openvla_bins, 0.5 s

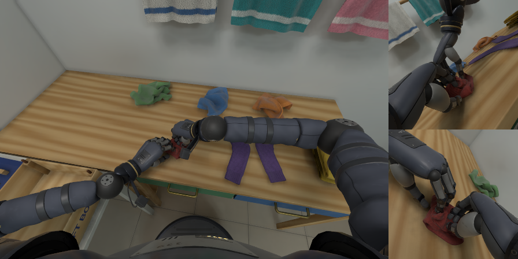R -51 53 628, -8 54 84, -78 -56 29, 4, tips 15 37 125, 21 57 125, 4 56 125, -12 57 122, -28 59 109. L -95 88 603, 42 6 91, -50 85 18, 20, tips 15 -29 125, 21 -64 125, 3 -64 125, -13 -65 122, -27 -67 109. Base. Head 0 54. Camera 1357, 0 -58 -81

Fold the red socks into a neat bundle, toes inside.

128 129 129 128 128 128 12 128 128 128 128 128 128 128 128 128 128 128 128 128 128 128 128 128 128 128 128 128 52 128 128 128 128 128 128 128 128 128 128 128 128 128 128 128 128 128 128 128 128
